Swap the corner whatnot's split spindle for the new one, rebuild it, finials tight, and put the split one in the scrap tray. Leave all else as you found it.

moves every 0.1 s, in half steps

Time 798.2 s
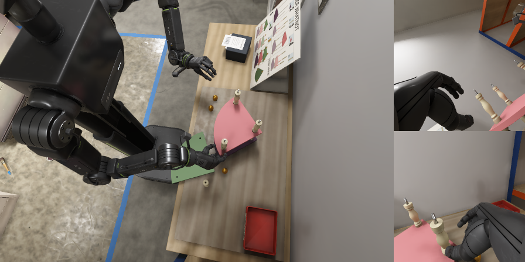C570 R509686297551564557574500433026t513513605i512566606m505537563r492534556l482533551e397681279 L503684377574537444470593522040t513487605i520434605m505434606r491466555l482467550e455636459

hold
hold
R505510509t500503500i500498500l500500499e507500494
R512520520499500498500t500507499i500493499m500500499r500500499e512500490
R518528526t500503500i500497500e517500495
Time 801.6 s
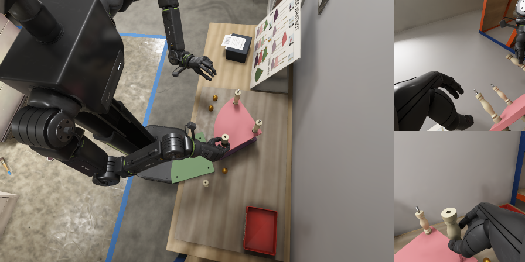C570 R514679303552564557574499433009t513524604i514552605m505537553r491535547l482535543e406681278 L503684378574537444470593522040t513487605i520434605m505434606r491466555l482467550e455636459

R498400499e557494490
R498410499
R498426492
R498462463500502500500
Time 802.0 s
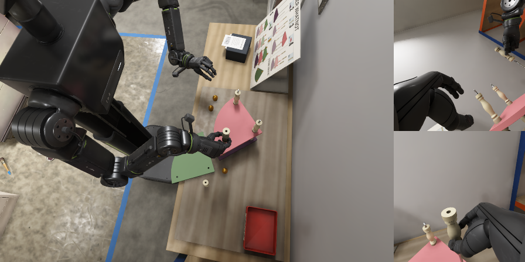C570 R514662303552564556574499433008t513524604i514552605m505537553r491535547l482535543e414680277 L503684377574537444470593522040t513487605i520434605m505434606r491466555l482467550e455636459

R496500426500508500500
R495544393500514500500
R495576373500516500500
R496602366500518500500
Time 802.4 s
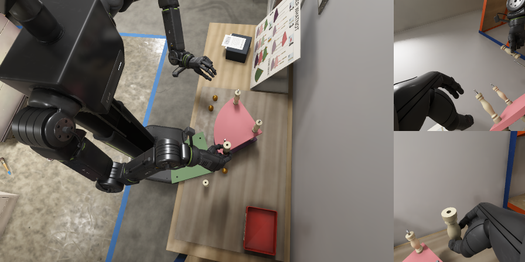C570 R514666289555564554570500429008t513524604i514552605m505537553r491535547l482535543e410679271 L503684377574537444470593522040t513487605i520434605m505434606r491466555l482467550e455636459

R496616368500520500500
R495624373500520500500e442490477
R496628374499522498500e455490479
R496630374499522498500e470490481
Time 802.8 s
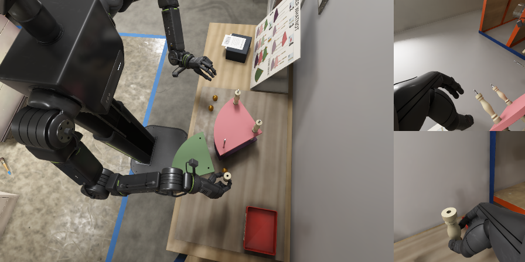C570 R514682271559564549564500423008t513524604i514552605m505537553r491535547l482535543e400678266 L503683377574537444470593523040t513487605i520434605m505434606r491466555l482467550e455636459

R494630375500522500500
R494628377498520501500t502511497m500500499r500501499
R496624381498520501500
R497612393498518501500
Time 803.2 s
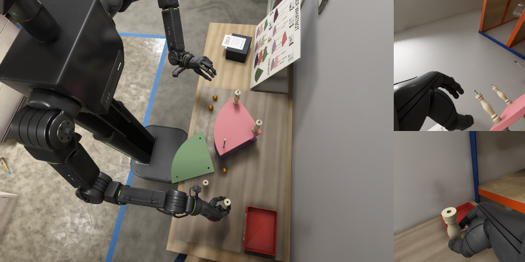C570 R514705249565564542554500416008t513524604i514552605m505537553r491536547l482535543e399676263 L503683377574537444470593523040t513487605i520434605m505434606r491466555l482467550e455636459

R497594407500516500500
R496572433498512501500
R497550453498508501500
R497528474498506501500
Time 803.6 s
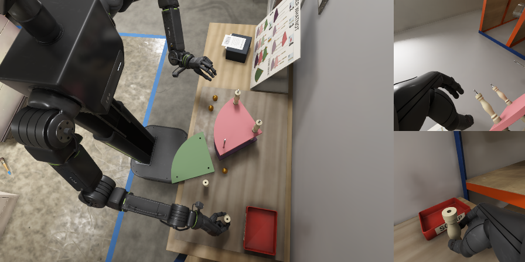C570 R514717236568564537548500413008t514524604i514552605m505537552r491536547l482535543e402675260 L503683377574537444470593523040t513487605i520434605m505434606r491466555l482467550e455636459

hold
hold
hold
hold
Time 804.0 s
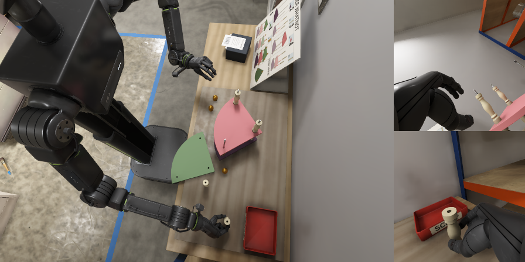C570 R514720234568564536547499412008t514524604i514552605m505537552r491536547l482535543e403675261 L503683377574537444470593523040t513487605i520434605m505434606r491466555l482467550e455636459

hold
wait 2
R499500502
hold
hold
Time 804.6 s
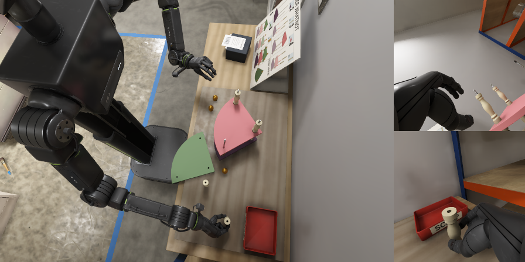C570 R514720234568564535547499412008t514524604i514552605m505537552r491536547l482535543e403676261 L503683377574537444470593523040t513487605i520434605m505434606r491466555l482467550e455636459

R498498501
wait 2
R496512501501500502500
R496524501
R496528501499498502500
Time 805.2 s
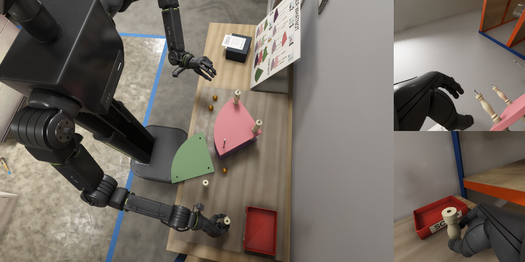C570 R514722234568565535547500412008t514524604i514552605m505537552r491536547l482535543e404676261 L503683377574537444470593523040t513487605i520434605m505434606r491466555l482467550e455636459

R498522501t501508498i500493498
R498514499t500503499i500498499
R498506499500500500500t500499500i500501500
Ri501501500
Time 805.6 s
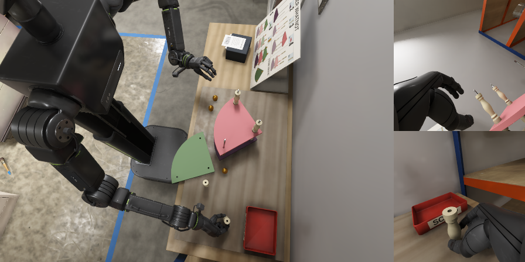C570 R514725234567565536547499412010t514523604i513553605m505537552r491536547l482535543e405675261 L503683377574537444470593523040t513487605i520434605m505434606r491466555l482467550e455636459

R498500501t500498500i501502500
Rt500498500i500502500
Rt500494500i500506500m500500502r500499501l500500501
Rt499491500i499509500m500499505l501498502
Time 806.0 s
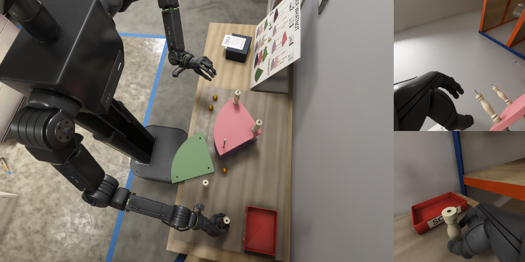C570 R514725234567565536547500412013t514521604i514555605m505537552r491536547l482535543e405675261 L503683377574537444470593523040t513487605i520434605m505434606r491466555l482467550e455636459

Ri499509500m500499507r500499505l500499504
Rm500499506r500499504l500499503
Rm500500505
R488490495r500498503l500500501
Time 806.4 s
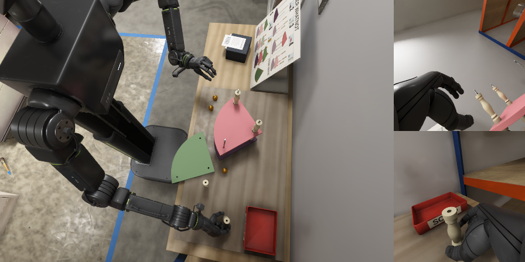C570 R514725234567565536547500412025t513513604i513565605m505536560r492534551l482533546e405675261 L503683377574537444470593523040t513487605i520434605m505434606r491466555l482467550e455636459

R471472487r500499503l500500501
R462440482m500500501
R464404481499498502500l500500501
R476372488499496502500r500501501l501500501e453474459
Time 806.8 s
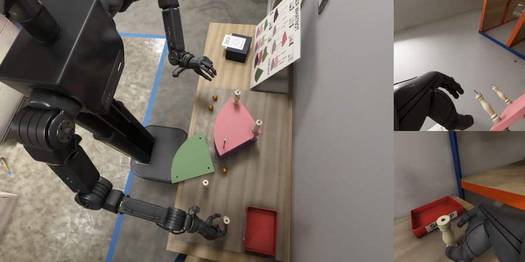C570 R510718232567565535547500412025t513513604i513565605m505536562r492533554l481533547e398674258 L503683377574537444470593522040t513487605i520434605m505434606r491466555l482467550e455636459

R488346495497494505500l501500501e467468449
R500340508497494505500l500500501e483468449
R509346524497492505500r500500501l500500501
R518368549497492505500l500500501
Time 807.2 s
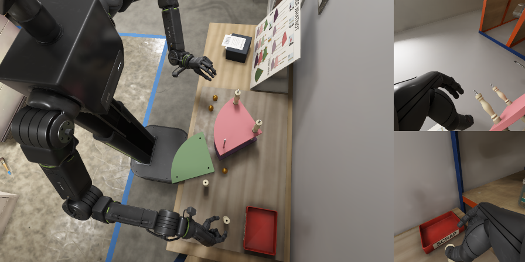C570 R509694233564568536550500413026t513513604i513565605m505536562r492534555l482533549e395669251 L503683377574537444470593523040t513487605i520434605m505434606r491466555l482467550e455636459

R527394573497492503500
R537426602497494503500
R549454630497494505500l500500501
R558476648497492505500
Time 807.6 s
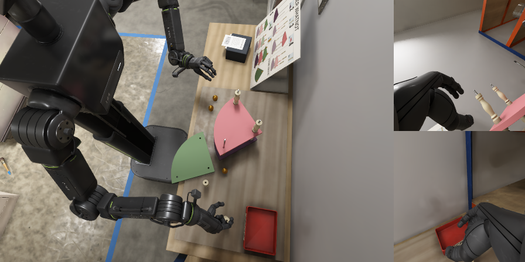C570 R513681244561570537552499415026t513513604i513565605m505536562r492534556l482533549e402671253 L503683377574537444470593523040t513487605i520434605m505434606r491466555l482467550e455636459

R564488661497492505500e587534573
R564494667497492503500e589530581
R564496669497492505500e590522589
R564496669e591516595
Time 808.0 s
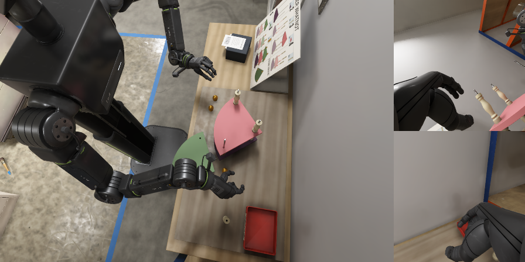C570 R524679273557573538556499417026t513513604i513565605m505536562r492534556l482533550e416677265 L503684377574537444470593522040t513487605i520434605m505434606r491466555l482467550e455636459

R565494671499492504500e595500573
R564496669497492505500e601484548
R563496665497492505500e600476551
R556504646497494503500e586478561
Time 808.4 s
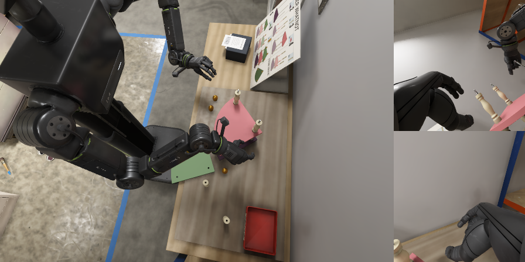C570 R535679300554575539559500419026t513513604i513565605m505536562r492534556l482533550e431676276 L503684377574537444470593522040t513487605i520434605m505434606r491466555l482467550e455636459

R544514620499494502500
R530526583499494502500
R515534546 L496498499
R505532517
